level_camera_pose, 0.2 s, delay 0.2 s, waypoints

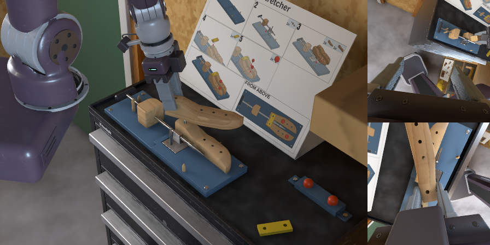R -34 786 1037, 21 98 -7, -32 0 -95, 31. L -389 594 1165, 43 90 3, 67 -30 -67, 94. Base. Camera 917, -1 63 77, 100 1 0
R492696509521598493468500405031 L403648541543590503567470433094 B500500500

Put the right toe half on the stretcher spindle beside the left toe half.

R490698507516598485431500428000
